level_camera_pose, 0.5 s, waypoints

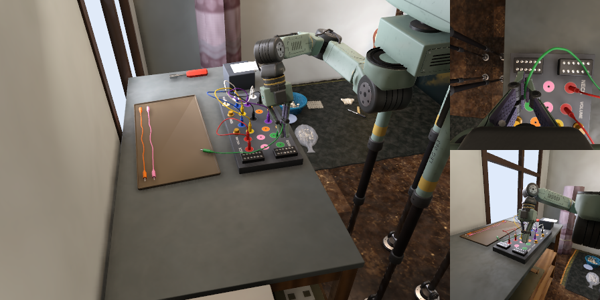R 146 644 874, 16 93 -32, -97 10 -20, 0. Base. Camera 728, -3 63 78, 100 5 0
R536661468516593468403510480000 B500500500

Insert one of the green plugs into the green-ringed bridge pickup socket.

R537661466534581453407522471000
